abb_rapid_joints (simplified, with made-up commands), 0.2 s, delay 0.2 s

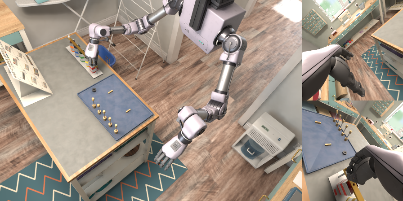R joints 18 33 89 56 -78 -39, 535 -412 134, -1 0 -100, 77 63 -1, 22, tips 14 28 124, 22 66 125, 5 65 125, -11 40 60, -27 37 55. L joints 32 28 98 28 -92 4, 592 425 292, 0 0 -100, -100 0 0, 96, tips 15 12 123, 26 -105 124, 5 -106 125, -16 -106 122, -40 -102 103. Torso joints 784. Base. Camera 958 645 1292, -40 -42 -82, -80 59 9
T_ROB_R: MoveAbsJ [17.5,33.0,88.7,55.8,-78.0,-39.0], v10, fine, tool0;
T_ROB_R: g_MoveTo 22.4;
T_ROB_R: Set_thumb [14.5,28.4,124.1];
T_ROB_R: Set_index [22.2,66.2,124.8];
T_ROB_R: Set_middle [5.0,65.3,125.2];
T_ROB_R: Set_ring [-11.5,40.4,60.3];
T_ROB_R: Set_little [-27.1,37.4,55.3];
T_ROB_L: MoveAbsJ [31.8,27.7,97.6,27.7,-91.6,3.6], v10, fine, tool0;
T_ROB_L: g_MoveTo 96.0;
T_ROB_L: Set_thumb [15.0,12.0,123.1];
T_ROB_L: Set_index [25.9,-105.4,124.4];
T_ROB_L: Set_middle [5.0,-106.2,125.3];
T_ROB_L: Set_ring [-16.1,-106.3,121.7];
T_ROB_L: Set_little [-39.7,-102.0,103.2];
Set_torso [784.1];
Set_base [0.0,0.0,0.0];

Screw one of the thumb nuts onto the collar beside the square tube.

T_ROB_R: MoveAbsJ [10.6,21.4,98.7,13.2,-73.0,14.0], v1000, fine, tool0;
T_ROB_R: g_MoveTo 7.3;
T_ROB_R: Set_thumb [16.5,42.1,120.3];
T_ROB_R: Set_index [21.2,59.3,122.8];
T_ROB_R: Set_middle [5.0,56.3,122.2];
T_ROB_R: Set_ring [-11.5,41.5,56.4];
T_ROB_R: Set_little [-27.1,38.4,53.3];
T_ROB_L: MoveAbsJ [31.8,27.7,97.6,27.5,-91.6,3.5], v10, fine, tool0;
